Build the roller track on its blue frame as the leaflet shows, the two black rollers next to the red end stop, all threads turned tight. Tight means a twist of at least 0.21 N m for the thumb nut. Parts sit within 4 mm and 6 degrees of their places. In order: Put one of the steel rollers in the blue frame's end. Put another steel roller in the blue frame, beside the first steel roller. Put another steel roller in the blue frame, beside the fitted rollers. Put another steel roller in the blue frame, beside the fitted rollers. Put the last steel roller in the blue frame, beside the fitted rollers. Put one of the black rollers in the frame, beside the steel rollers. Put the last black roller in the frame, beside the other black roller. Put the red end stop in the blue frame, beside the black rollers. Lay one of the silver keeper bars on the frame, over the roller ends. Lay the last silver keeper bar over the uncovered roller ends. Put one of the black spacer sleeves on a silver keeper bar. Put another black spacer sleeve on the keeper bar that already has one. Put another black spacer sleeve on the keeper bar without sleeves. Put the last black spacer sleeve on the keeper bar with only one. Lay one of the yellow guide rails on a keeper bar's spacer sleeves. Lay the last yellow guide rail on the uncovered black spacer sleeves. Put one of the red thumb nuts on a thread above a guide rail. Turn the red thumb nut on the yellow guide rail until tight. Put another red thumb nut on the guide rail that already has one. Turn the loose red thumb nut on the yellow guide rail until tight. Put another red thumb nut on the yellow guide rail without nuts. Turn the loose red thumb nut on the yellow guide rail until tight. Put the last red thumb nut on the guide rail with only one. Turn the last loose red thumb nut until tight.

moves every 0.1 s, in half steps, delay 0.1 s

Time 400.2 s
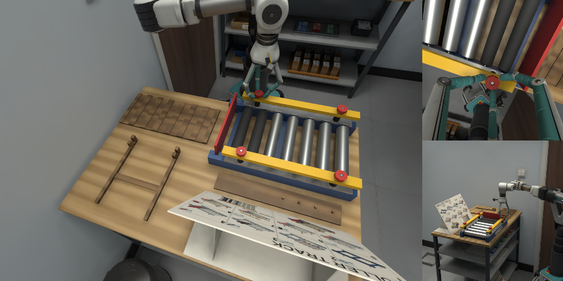C555 R533641397500600500413500549032t500478699i520512699m481511699e451582434

R502498502500560500500t500504500i497498500m504498500
R500498502500600500500t500499500i497498501m504497500
R500498502500630500500t500502499i498499499m502497499
R500496504500640500500t500508498i491496497m508494497
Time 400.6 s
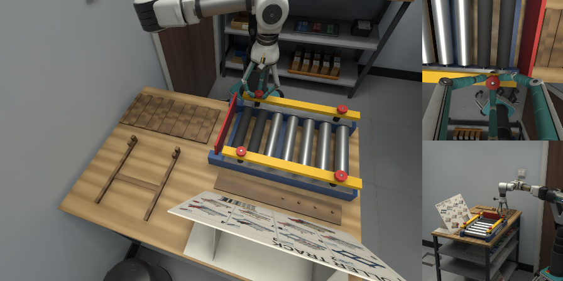C555 R533641397500600500438500578028t500478700i518510700m484510700e451582434

R500496504500642500500t500514496i485493494m514491494
R500496504500644500500t500514495i483493494m516489493e496502504
R500496504500644500500t500509497i489496497m510492496
R502496504500644500500t500509498i488496497m511491496
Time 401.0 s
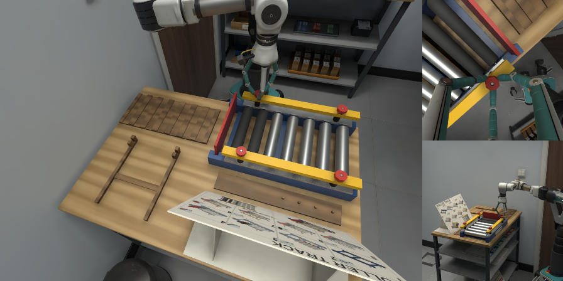C555 R533642397500600500518500598025t500481699i517508698m484510699e450581435

R502496504500644500500t500511497i487495496m513490495
R502496504500644500500t500509498i489497497m511491496
R500496502500644500500t500510497m512491495e498502502
R500496504500644500500t500509498m511492496
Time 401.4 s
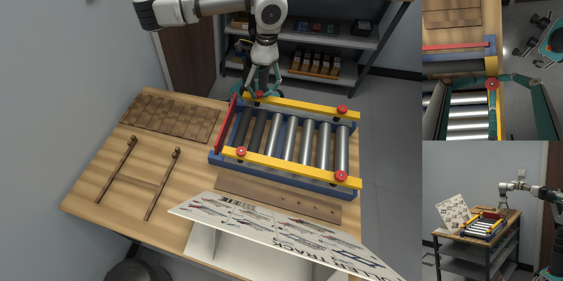C555 R533642397500600500586500551026t500480699i517509699m484510699e450581435

R500496502500644500500
R500496504500644500500
R500496504500644500500i488495496m513490495e500502500
R500496504500644500500i489495496m512490495
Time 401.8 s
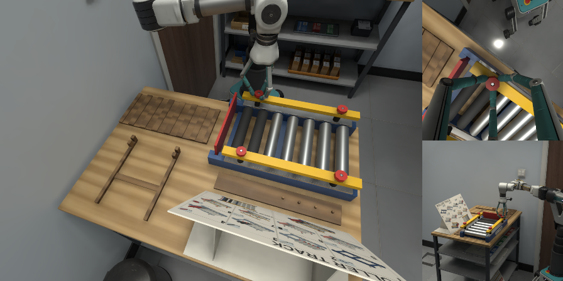C555 R533642397500600500595500469026t500481699i517510699m484511699e450581435

R500496502500644500500
R500498504500644500500
R500498504500644500500t500509497i487494495m513489494
R500496504500644500500t500510497i484493495m515488494e496504502
